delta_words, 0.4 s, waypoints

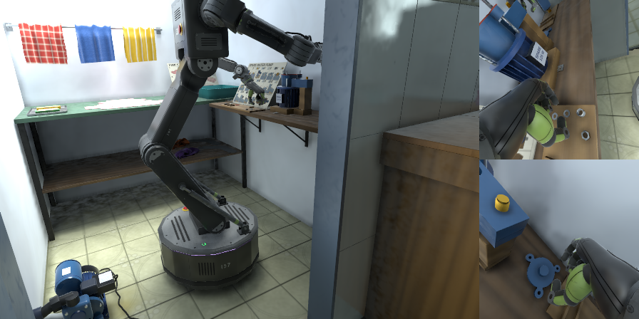R 434 161 1429, -1 100 -1, 67 1 74, 24, tips 16 20 106, 16 76 107, 6 44 74, -9 40 66, -22 39 59. L 91 236 1679, -1 100 1, -87 -1 49, 13, tips 17 -27 107, 17 -67 108, 6 -43 75, -10 -40 67, -22 -39 60. Base. Camera 1027, -1 32 95, 100 3 0

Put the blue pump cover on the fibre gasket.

R right 18 down 58 away 16 ccw 3 tipright 1 close 12t501509498i502488497m500500496r500500497l501500497 L right 0 close 1t500500499i499500500m500500499r500500500l501499499 B500500500
